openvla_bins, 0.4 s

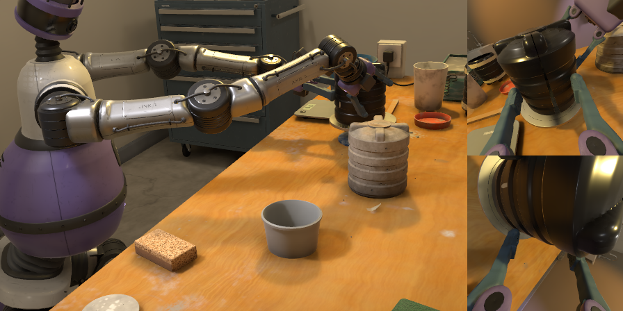R 360 -151 1452, 58 40 70, 62 -78 -6, 85. L 284 -180 1554, 86 33 -40, -51 36 -78, 85. Camera 577, -6 -92 -38

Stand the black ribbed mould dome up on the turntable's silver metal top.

132 129 123 129 127 129 255 122 127 134 128 126 129 255
